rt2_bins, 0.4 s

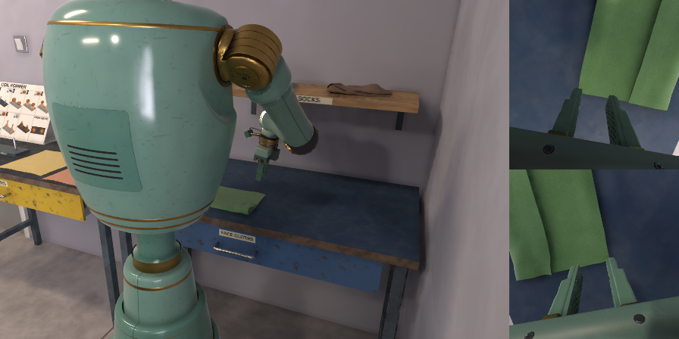R 497 -101 867, 0 18 -98, 100 0 0, 31. L 497 117 869, 0 -17 -98, -100 -1 0, 31. Base. Camera -708 -538 1390, 87 33 -36, 36 -93 2

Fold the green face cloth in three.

0 128 131 98 115 128 129 184 129 127 97 141 127 128 184 128 128 128
